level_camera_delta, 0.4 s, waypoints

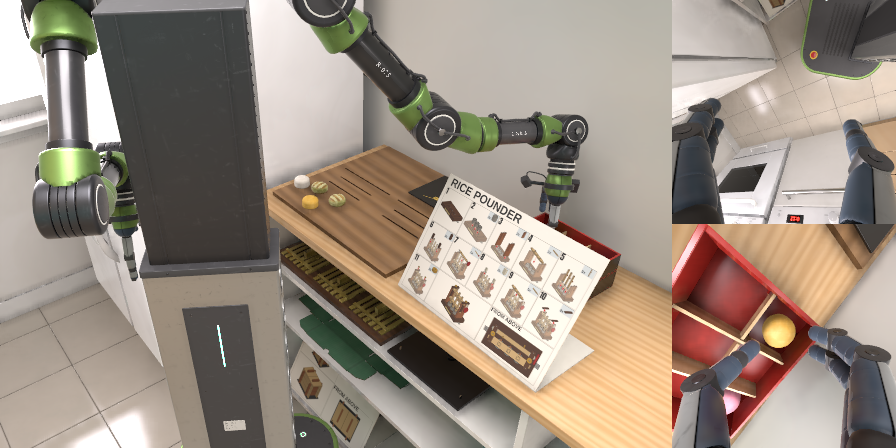R 511 868 1305, 4 96 26, 17 -27 95, 52, tips 0 -35 146, 12 34 147, -12 34 147. L -488 864 1194, -3 97 25, 12 25 -96, 126, tips 0 75 145, 12 -74 147, -12 -74 147. Base. Camera 987, -1 56 83, 100 2 0

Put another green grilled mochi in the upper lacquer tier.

R430470540493455497502t500499500i500502500m500502500 L500500500500500500500 B500500500
